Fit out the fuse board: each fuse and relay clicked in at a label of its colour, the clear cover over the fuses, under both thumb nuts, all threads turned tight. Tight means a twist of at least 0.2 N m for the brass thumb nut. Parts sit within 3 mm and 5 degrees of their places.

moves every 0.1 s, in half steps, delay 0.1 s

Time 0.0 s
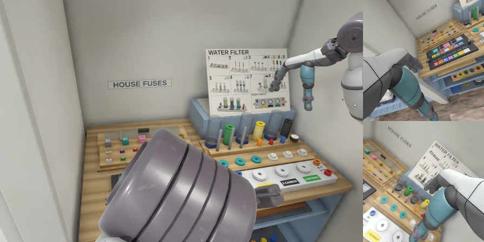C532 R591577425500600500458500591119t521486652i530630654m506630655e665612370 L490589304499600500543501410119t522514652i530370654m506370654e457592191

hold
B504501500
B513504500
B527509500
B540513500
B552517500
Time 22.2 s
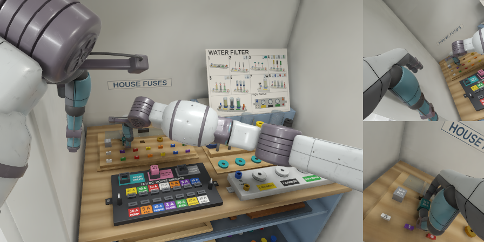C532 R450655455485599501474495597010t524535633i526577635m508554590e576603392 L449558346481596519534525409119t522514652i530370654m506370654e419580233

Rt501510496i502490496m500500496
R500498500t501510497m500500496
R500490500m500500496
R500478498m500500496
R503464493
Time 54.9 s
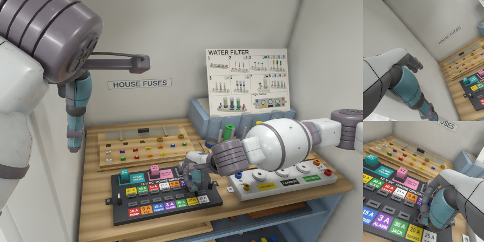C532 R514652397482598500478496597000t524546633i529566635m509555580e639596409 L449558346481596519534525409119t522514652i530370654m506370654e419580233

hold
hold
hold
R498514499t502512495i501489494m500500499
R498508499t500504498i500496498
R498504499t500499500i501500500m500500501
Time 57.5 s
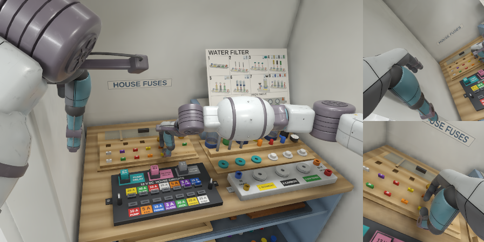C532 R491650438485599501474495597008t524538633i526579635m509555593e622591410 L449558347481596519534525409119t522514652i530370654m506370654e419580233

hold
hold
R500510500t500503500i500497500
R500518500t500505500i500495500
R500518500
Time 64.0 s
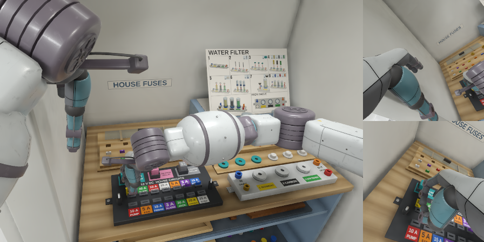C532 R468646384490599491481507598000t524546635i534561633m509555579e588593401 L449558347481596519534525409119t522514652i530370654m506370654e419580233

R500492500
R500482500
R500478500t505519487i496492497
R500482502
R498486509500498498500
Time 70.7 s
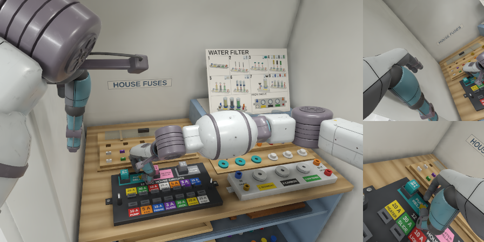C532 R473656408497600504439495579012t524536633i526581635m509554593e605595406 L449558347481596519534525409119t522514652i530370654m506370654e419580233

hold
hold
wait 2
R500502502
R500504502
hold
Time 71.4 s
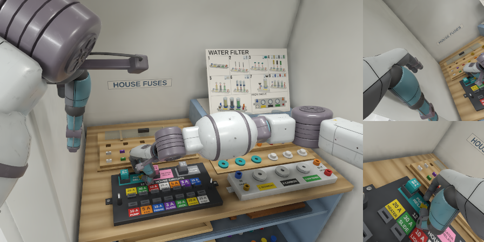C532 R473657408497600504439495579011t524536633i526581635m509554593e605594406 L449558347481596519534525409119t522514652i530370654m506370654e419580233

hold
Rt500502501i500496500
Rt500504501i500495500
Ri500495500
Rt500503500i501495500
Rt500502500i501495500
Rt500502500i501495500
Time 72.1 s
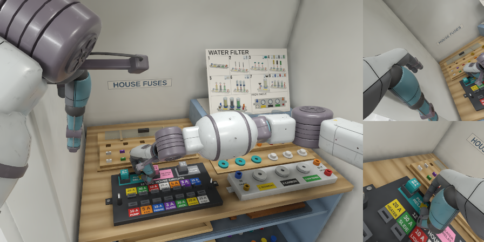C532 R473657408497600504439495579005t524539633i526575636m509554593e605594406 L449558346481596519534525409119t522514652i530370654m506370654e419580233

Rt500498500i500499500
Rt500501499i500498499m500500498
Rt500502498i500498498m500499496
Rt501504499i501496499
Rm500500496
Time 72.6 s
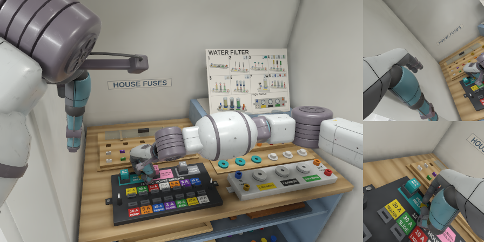C532 R473657408497600504439495579003t524540633i527572635m509554591e605594406 L449558346481596519534525409119t522514652i530370654m506370654e419580233

Rm500500496
Ri500497499m500500496
Rm500500496
hold
hold
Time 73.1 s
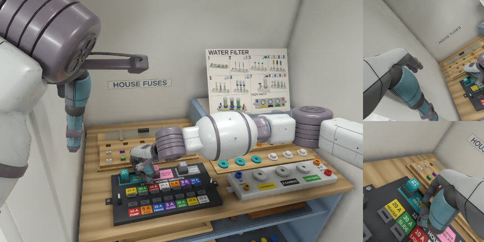C532 R473657408497600504439495579002t524541633i527571635m509554585e605594406 L449558346481596519534525409119t522514652i530370654m506370654e419580233

Rm500501498
hold
hold
R500494500
R500484500
R500474500t500503499i501496498
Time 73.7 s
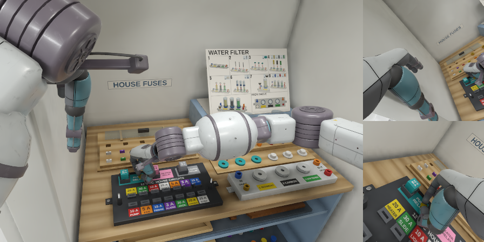C532 R473657408497600504439495579002t525541633i527571635m509555582e605594406 L449558346481596519534525409119t522514652i530370654m506370654e419580233

R500468500
R500472500
R500480498
R500490498
hold
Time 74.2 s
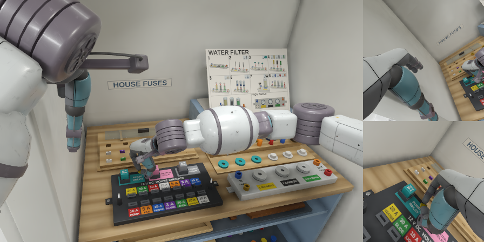C532 R473651408497600504439495579002t524541633i527571636m509555582e605592407 L449558346481596519534525409119t522514652i530370654m506370654e419580233

hold
hold
R500492500
R500480500e499484504
R500470500e499478506
R500466500
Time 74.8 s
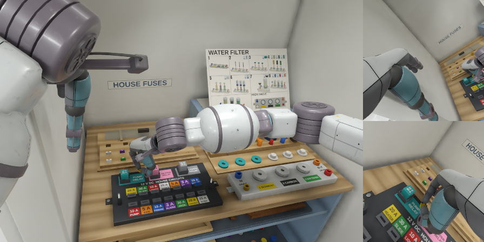C532 R473648408497600504439495579002t524541633i527571636m509555582e605590407 L449558347481596519534525409119t522514652i530370654m506370654e419580233

R500470500
R500476502
R501486504500492500500
R502490508500482500500
R504492516500476500500
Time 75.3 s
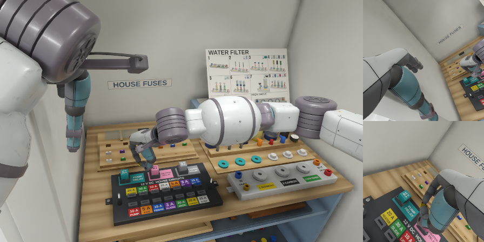C532 R473642408497600504437495578002t524541633i527571636m509555582e605587408 L449558346481596519534525409119t522514652i530370654m506370654e419580233

R505494523500472500500
R509496531498468500500e535484510
R510496537498466500500
R512494544498464500500
R512496551500462500500
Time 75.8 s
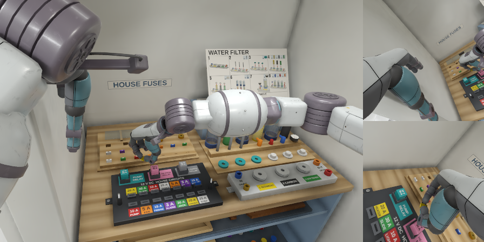C532 R474640414496600503420495559002t524541633i527571636m509555582e613583410 L449558347481596519534525409119t522514652i530370654m506370654e419580233

R513498558500460502500
R516500560499460502500
R515500558499460502500
R515500554498460500500
R513504548500460500500e498504499
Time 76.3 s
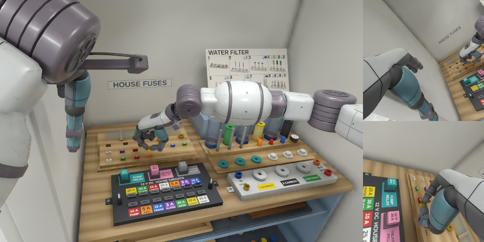C532 R478640428495600502404495528002t524541633i527571635m509555582e619582411 L449558347481596519534525409119t522514652i530370654m506370654e419580233

R510506545500460500500e491506498
R509504539500462500500
R507506531500464500500
R506504525500466500500
R504506519500470500500
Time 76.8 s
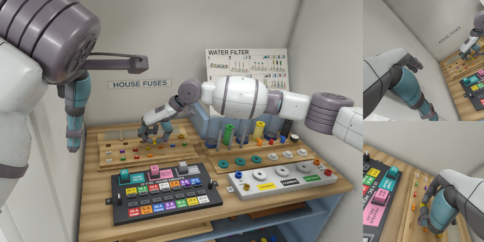C532 R481641438495600500400495495002t524541633i527571635m509555582e617585411 L449558347481596519534525409119t522514652i530370654m506370654e419580233

R503508514500474500500
R502508510500478500500
R501514504
R500522500
R502532500501500498500
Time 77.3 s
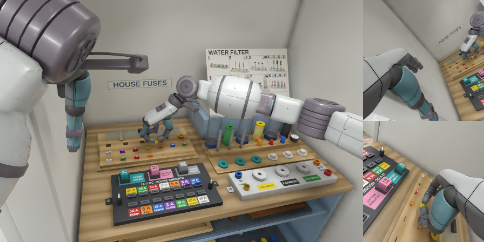C532 R481643442494600498404494474002t524541633i527571635m509555582e611589409 L449558347481596519534525409119t522514652i530370654m506370654e419580233

R502542500e497514495
R500544500e497514495
R500540500500500502500e497518497
R500532500e497516497
R500522500
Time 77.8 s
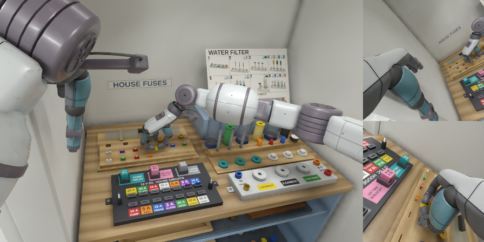C532 R482652441495600499404495474002t524541633i527571635m509555582e611593408 L449558346481596519534525409119t522514652i530370654m506370654e419580233

hold
hold
hold
hold
R500502500
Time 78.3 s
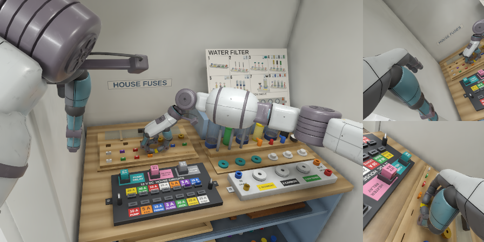C532 R482655441495600499404494474002t524541633i527571635m509555582e611594407 L449558346481596519534525409119t522514652i530370654m506370654e419580233

R500504500
R500506500
R500506500
R500506500
R500506500
R500506500
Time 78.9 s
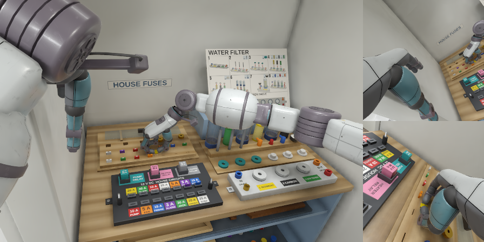C532 R482656442495600499404494474002t524541633i527571635m509555582e610595407 L449558347481596519534525409119t522514652i530370654m506370654e419580233

R500500500
Rt500504499i500496499m500500498
hold
hold
Rm500501498
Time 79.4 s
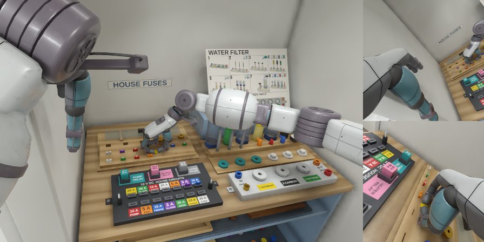C532 R482656442495600499404494474002t524541633i527571636m509555581e610595407 L449558347481596519534525409119t522514652i530370654m506370654e419580233

hold
hold
Rt501502499i501498498m500500501
Rt501496500i500506499m500499506
Rt500490501i498514500m500499510
Rt500488502i498515500m500501509
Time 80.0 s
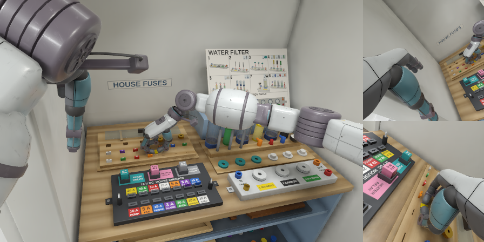C532 R482656442495600499404495474003t524541633i527572635m509556580e610595407 L449558346481596519534525409119t522514652i530370654m506370654e419580233

Ri498513500m500500507
Rt500495500i499505499m500499505
Rt500497499i500501500
hold
hold
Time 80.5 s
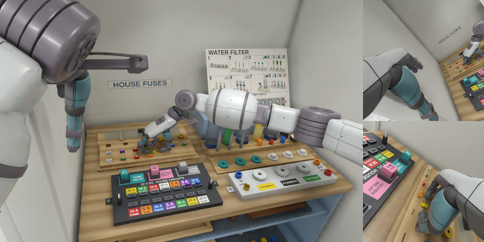C532 R482656442495600499404495474022t524529633i525588635m509554592e610595407 L449558346481596519534525409119t522514652i530370654m506370654e419580233

Rt500501500
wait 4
R498500500
R496500499
R493500497
R493500497
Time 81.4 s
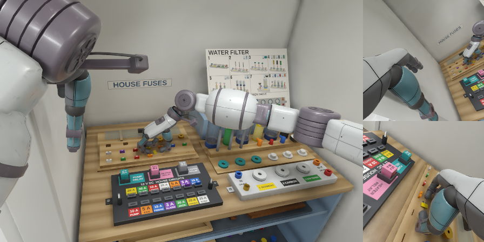C532 R481656441495600499404494474021t524529633i525587635m509554592e610595407 L449558347481596519534525409119t522514652i530370654m506370654e419580233

R496496499
R498490500
R500482500
R500476500
R500478500
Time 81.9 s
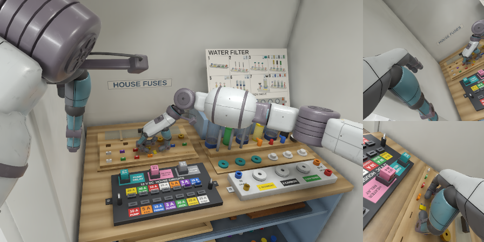C532 R480654441495600499404494474021t524529633i525587635m509554593e609594407 L449558347481596519534525409119t522514652i530370654m506370654e419580233

R500482500
R500490500
hold
hold
R500498500
R500490500t500503500i500496500
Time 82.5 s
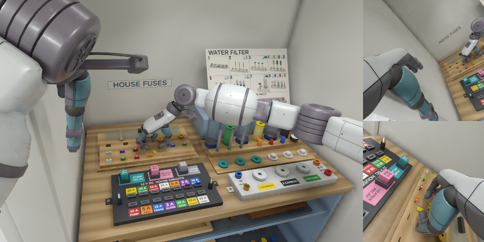C532 R480651441495600499404494474021t524529633i525587635m509554593e610593408 L449558347481596519534525409119t522514652i530370654m506370654e419580233

R500480500t500505500i500495500
R500470500i500495500
R500466500i500496500
R500470500i500498500
R500478500t500501500e501482504
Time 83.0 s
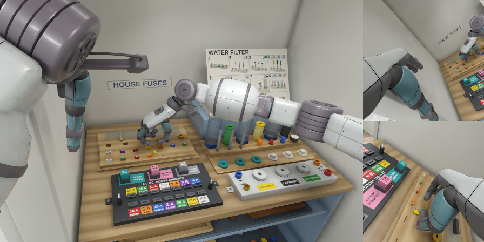C532 R480644441494600499404494474013t524534633i526581635m509554593e610590408 L449558347481596519534525409119t522514652i530370654m506370654e419580233

R500488500498506499500t500498500i500499500
R500494500496514499500t501501499i501497499m500500498
R500500500494522499500t500502500i500499500m500500501
R500498502494524499500t500502500i500499500m499500500
R500496502494528499500i500502501m500500501
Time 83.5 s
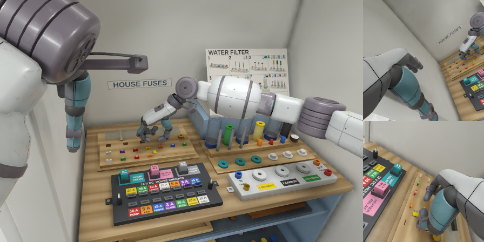C532 R480642441495600496401495485011t524535633i526579635m509554592e612588409 L449558347481596519534525409119t522514652i530370654m506370654e419580233

R500496500494530499500i500501500
R500496500492532500500
R500496502492532500500e520484506
R502496501492534502500
R502494501492536502500
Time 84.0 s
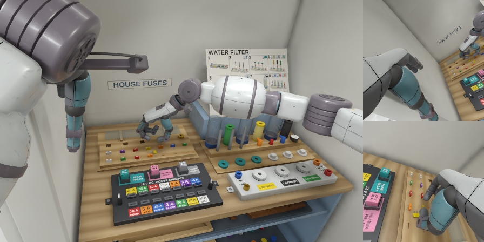C532 R480641441494599491401495512011t524536633i526580635m509554593e616585410 L449558347481596519534525409119t522514652i530370654m506370654e419580233

R504496501490538502500
R505496503490538502500
R505500503493538504500e520484506
R502502501493540504500
R504504501493540504500
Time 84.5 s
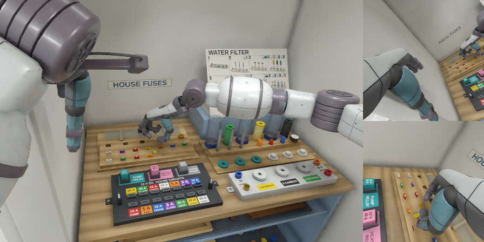C532 R481640442488598487411495544011t524536633i526580635m509554593e622582411 L449558347481596519534525409119t522514652i530370654m506370654e419580233

R504506499491538504500
R502506500493538506500
R502506500493538506500
R502504501494536508500
R502504501496534507500e506508499
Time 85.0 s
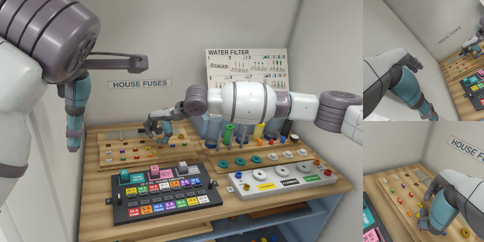C532 R481642442478597486431495572011t524536633i526580635m509554593e625583412 L449558347481596519534525409119t522514652i530370654m506370654e419580233

R502504500495532505500
R501504498495532505500
R501506498495528505500
R501504498497526505500
R502502500499522504500
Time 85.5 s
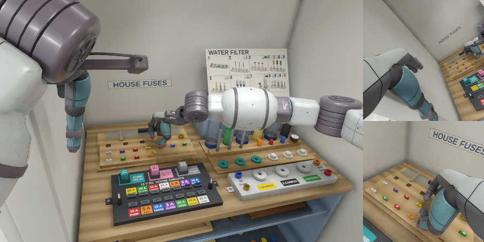C532 R482642442469595489453496588011t524536633i526580635m509554593e626586411 L449558346481596519534525409119t522514652i530370654m506370654e419580233

R501504498499520504500
R500510500
R498516500e496504499
R500528500e496506499
R500534500
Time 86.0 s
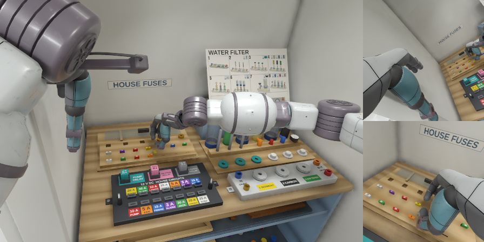C532 R481645442466594491463495593011t524536633i526580635m509554593e625589410 L449558346481596519534525409119t522514652i530370654m506370654e419580233

R500538500
R500534500
R500526498
R500518500
R500508500
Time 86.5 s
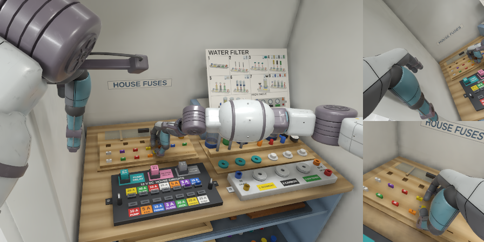C532 R481653442466594491463495593011t524536633i526580635m509554593e625594409 L449558347481596519534525409119t522514652i530370654m506370654e419580233

hold
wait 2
R500502500
R502506501
R502508501
R502510501
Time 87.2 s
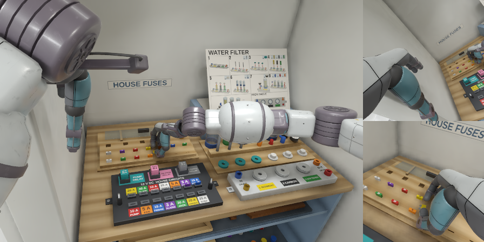C532 R482654442466594491463495593011t524536633i526580635m509554593e625594409 L449558347481596519534525409119t522514652i530370654m506370654e419580233

R500510500
R500510500
R500508500
R500506500e498496500
R500506500
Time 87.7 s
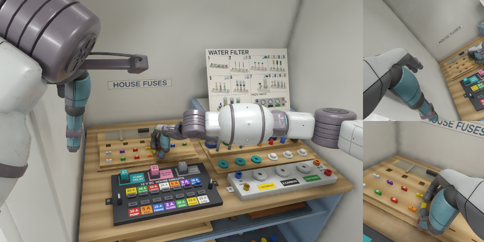C532 R482656442466594491463495593011t524536633i526580635m509554593e625596409 L449558346481596519534525409119t522514652i530370654m506370654e419580233

Rt500500501
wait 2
R499504502t500500501i500498500
R499502502t499504501i500495500
hold
Ri501495500
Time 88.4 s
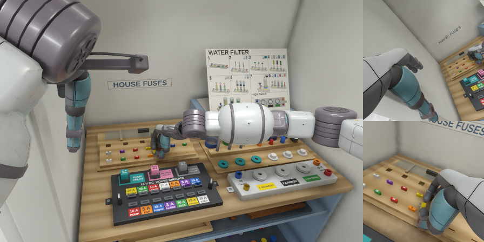C532 R482656442466594491463495593007t524538633i526577635m509554593e625595409 L449558346481596519534525409119t522514652i530370654m506370654e419580233

Rt500503500i501495500
Ri501495500
Rt500499499i500499499
R500504500t500501498i500498498m500500498
Rt500502498i500497497m500499496
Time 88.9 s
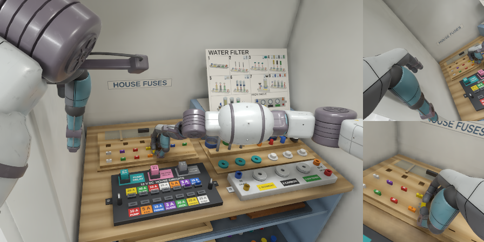C532 R482656442466594491463495593004t524539633i527574636m509554592e625595409 L449558346481596519534525409119t522514652i530370654m506370654e419580233

hold
Rt500504500i501496499m500500496
Rm500500496
R500500500m500500496
R500494500m500500496
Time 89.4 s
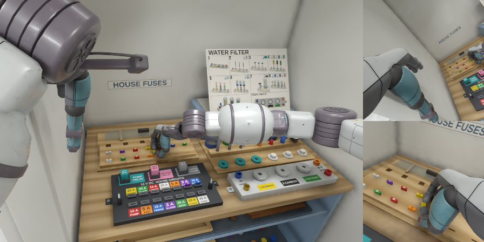C532 R482656442466594491463495593003t525540633i527574635m509554586e625595409 L449558346481596519534525409119t522514652i530370654m506370654e419580233

R498484500
R498472500t500503499m500500496
R500468500t500502499i500498499m500501498
R502472500m500501500
R500480500m500501502
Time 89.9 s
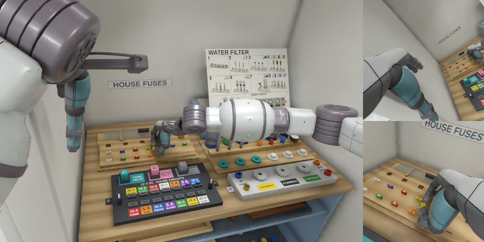C532 R482651442466594491463495593004t524540634i527573636m509554581e625593409 L449558347481596519534525409119t522514652i530370654m506370654e419580233

Rm500500503
R500496500
hold
hold
R500486500e499486504
R500472500
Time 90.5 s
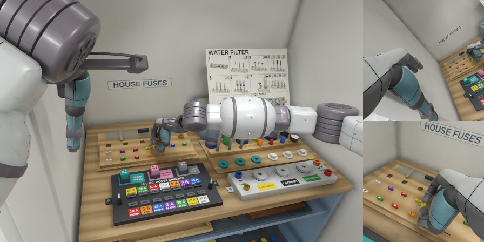C532 R482649442466594491463495593004t524540634i527573635m509554584e625592410 L449558347481596519534525409119t522514652i530370654m506370654e419580233

R500464500
R500472500500500498500
R499478502503498493500
R495486503505494487500
R491492504508490482500
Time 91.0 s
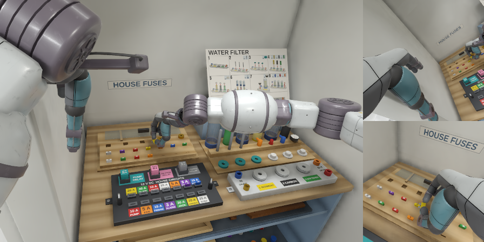C532 R482642442468594492463495593004t524540634i527573635m509554584e625588411 L449558346481596519534525409119t522514652i530370654m506370654e419580233

R487494505510488479500
R486492509513488476500e453462501
R485492514515488474500e451458499
R481492515516486474500e446460496
R479498515516484472500
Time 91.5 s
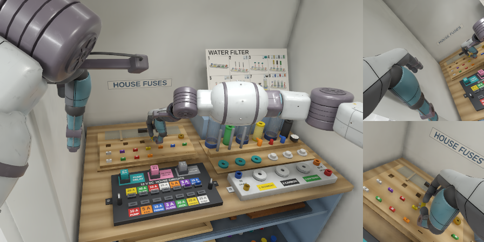C532 R480640445486599498453495588004t524540634i527573635m509554584e615579411 L449558347481596519534525409119t522514652i530370654m506370654e419580233

R478496519518484471500
R476496522520484473500
R474498522522482472500i501497499m500500499
R472500523524482472500t501503498m500501498
R474502520525482474500t501504498i501496498m500501497e439474483
